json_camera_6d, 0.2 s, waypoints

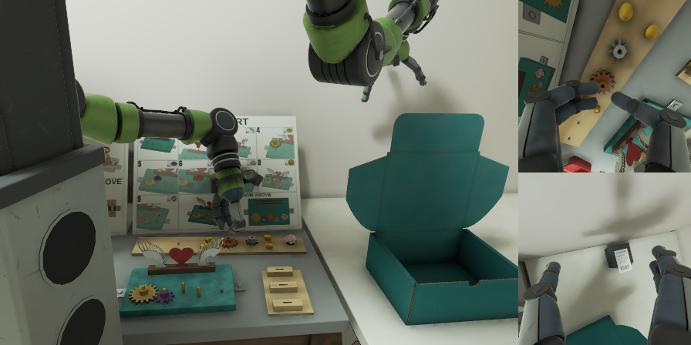R 352 -224 1011, 32 61 73, 94 -30 -16, 126, tips 0 -75 146, 12 74 147, -12 74 147. L -69 134 876, -3 95 32, 46 30 -84, 15, tips 0 17 129, 12 -15 130, -12 -16 130. Base. Camera 463, 3 -94 -33
{"right": {"position": [0.352, -0.224, 1.011], "rotation": [-0.126, -0.732, 0.670, 0.940, -0.305, -0.156], "gripper": 0.126, "thumb": [0.000, -0.075, 0.146], "index": [0.012, 0.074, 0.147], "middle": [-0.012, 0.074, 0.147]}, "left": {"position": [-0.069, 0.134, 0.876], "rotation": [0.888, -0.122, 0.444, 0.459, 0.302, -0.836], "gripper": 0.015, "thumb": [0.000, 0.017, 0.129], "index": [0.012, -0.015, 0.130], "middle": [-0.012, -0.016, 0.130]}, "base": [0.000, 0.000, 0.000]}

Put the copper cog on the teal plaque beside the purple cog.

{"right": {"position": [0.352, -0.224, 1.011], "rotation": [-0.126, -0.732, 0.670, 0.939, -0.305, -0.156], "gripper": 0.126, "thumb": [0.000, -0.075, 0.146], "index": [0.012, 0.074, 0.147], "middle": [-0.012, 0.074, 0.147]}, "left": {"position": [-0.069, 0.136, 0.877], "rotation": [0.888, -0.126, 0.443, 0.459, 0.304, -0.835], "gripper": 0.015, "thumb": [0.000, 0.017, 0.129], "index": [0.012, -0.015, 0.130], "middle": [-0.012, -0.015, 0.130]}, "base": [0.000, 0.000, 0.000]}
